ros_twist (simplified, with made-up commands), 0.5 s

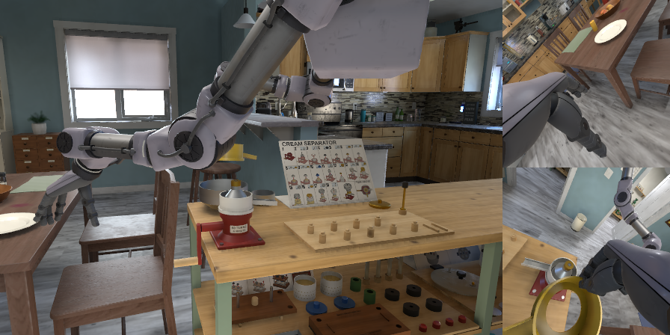R 366 -423 1095, 0 0 -100, -26 97 0, 0, tips 15 41 124, 21 51 126, 5 51 124, -12 43 56, -28 40 51. L 644 -30 948, 0 0 -100, -100 0 0, 96, tips 15 12 123, 26 -105 124, 5 -106 125, -16 -106 122, -40 -102 103. Base. Camera 34 672 1241, 22 -96 -19, -97 -23 0

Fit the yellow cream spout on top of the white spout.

right_twist: {linear: {x: 0.000, y: 0.000, z: 0.000}, angular: {x: 0.00, y: 0.00, z: 0.00}}
right_gripper: {position: 0.000}
right_thumb: {thumb_x: 0.000, thumb_y: 0.000, thumb_z: 0.000}
right_index: {index_x: 0.000, index_y: 0.000, index_z: 0.000}
right_middle: {middle_x: 0.000, middle_y: 0.000, middle_z: 0.000}
right_ring: {ring_x: 0.000, ring_y: 0.000, ring_z: 0.000}
right_little: {little_x: 0.000, little_y: 0.000, little_z: 0.000}
left_twist: {linear: {x: 0.000, y: 0.000, z: 0.000}, angular: {x: 0.00, y: 0.00, z: 0.00}}
left_gripper: {position: 0.096}
left_thumb: {thumb_x: 0.000, thumb_y: 0.000, thumb_z: 0.000}
left_index: {index_x: 0.000, index_y: 0.000, index_z: 0.000}
left_middle: {middle_x: 0.000, middle_y: 0.000, middle_z: 0.000}
left_ring: {ring_x: 0.000, ring_y: 0.000, ring_z: 0.000}
left_little: {little_x: 0.000, little_y: 0.000, little_z: 0.000}
cmd_vel: {linear: {x: -0.052, y: 0.051}, angular: {z: -0.005}}
